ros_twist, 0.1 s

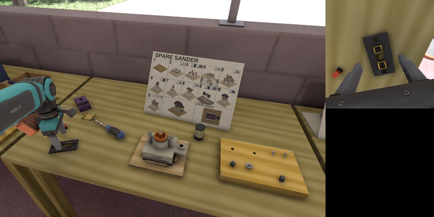R 453 261 885, 0 -1 -100, -81 -58 0, 76. Camera 138 -315 1434, 73 32 -60, 41 -91 1

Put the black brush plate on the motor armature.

twist: {linear: {x: -0.008, y: -0.007, z: -0.051}, angular: {x: 0.05, y: 0.06, z: 0.09}}
gripper: {position: 0.076}
